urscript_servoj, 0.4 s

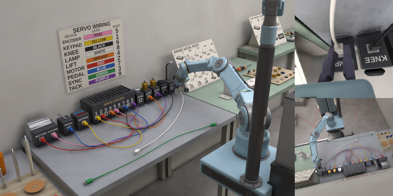R joints 38 74 45 49 -56 47 -17, 800 -266 853, 50 0 -87, 0 100 0, 16. Torso joints 501. Base. Camera -606 1180 1705, 69 -59 -41, -66 -75 -3
servoj([0.6559, 1.2844, 0.7823, 0.8585, -0.9773, 0.8258, -0.2952])
rq_move(200)
set_torso([0.501])
set_base([0.000, 0.000, 0.0000])

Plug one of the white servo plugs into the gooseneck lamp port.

servoj([0.6055, 1.3422, 0.7958, 0.7038, -0.9630, 0.8976, -0.3829])
rq_move(255)
